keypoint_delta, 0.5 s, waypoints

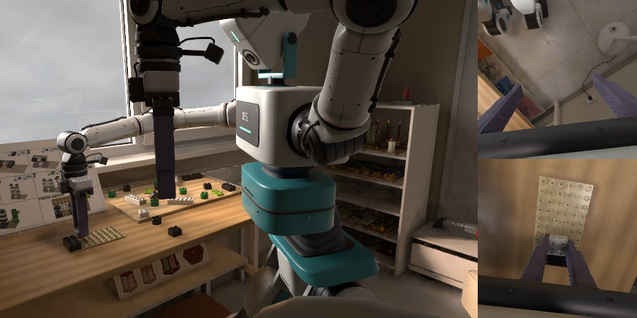R -462 422 941, 0 100 0, 68 0 -74, 31. L -120 151 537, 0 100 0, 25 0 -97, 128. Base. Camera 467, 0 22 98, 100 0 0

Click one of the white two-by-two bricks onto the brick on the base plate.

R500510500520501477478501522 L500500500 B500500500
